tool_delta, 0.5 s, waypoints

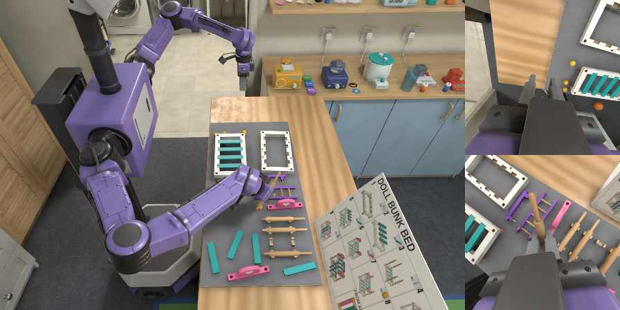R 107 812 598, 39 83 41, 71 2 -71, 15. L 37 736 1122, 0 100 -1, 1 -1 -100, 29. Base. Camera 926, -1 72 69, 100 1 0

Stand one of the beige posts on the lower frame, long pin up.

R543407495543550467485 L500500500 B500500500
